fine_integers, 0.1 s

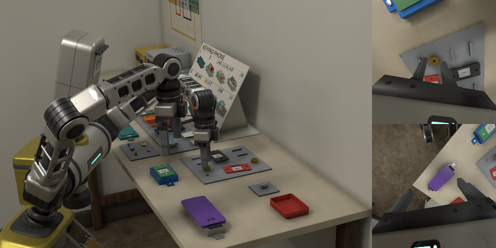R 386 -117 235, 0 0 -100, 0 100 0, 110. L 403 207 34, 0 0 -100, -2 100 0, 35. Base. Camera 812 -1578 873, -24 90 -36, 97 24 -5
38593,-11690,23509,15,31408,7,11000,40337,20663,3421,-281,31378,-56,3492,0,0,0

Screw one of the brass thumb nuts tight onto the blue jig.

38607,-11681,23502,15,31411,7,11000,40338,20664,2121,-277,31385,-57,3492,-13,0,0
